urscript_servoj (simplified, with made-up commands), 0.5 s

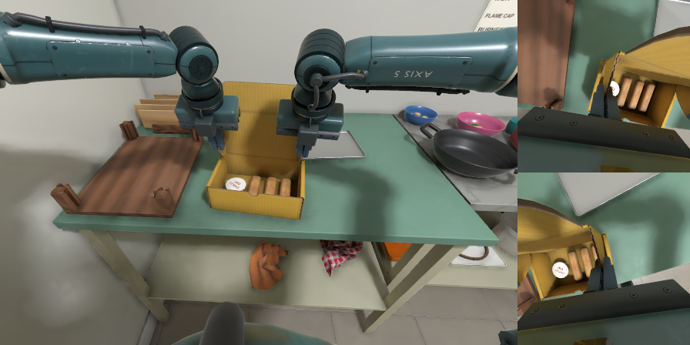R joints 112 37 -103 106 -93 83 -95, 498 -154 148, 32 -10 -94, -29 -96 0, 3. L joints 114 16 -110 85 99 -69 54, 549 27 147, 31 -7 -95, -21 -98 0, 3. Torso joints 316. Base. Head -7 41. Camera 114 -11 432, 75 -9 -66, -12 -99 0
right: servoj([1.9479, 0.6453, -1.8013, 1.8489, -1.6226, 1.4572, -1.6541])
right: rq_move(249)
left: servoj([1.9863, 0.2802, -1.9195, 1.4758, 1.7309, -1.1978, 0.9493])
left: rq_move(249)
set_torso([0.316])
set_base([0.000, 0.000, 0.0000])
set_head([-0.1227, 0.7145])

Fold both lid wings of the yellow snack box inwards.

right: servoj([1.9317, 0.6218, -1.9381, 2.1842, -2.1250, 1.4820, -1.2237])
right: rq_move(244)
left: servoj([2.0132, 0.3980, -2.0600, 1.9203, 1.0831, -0.9747, 1.5498])
left: rq_move(244)
set_head([-0.1209, 0.7146])
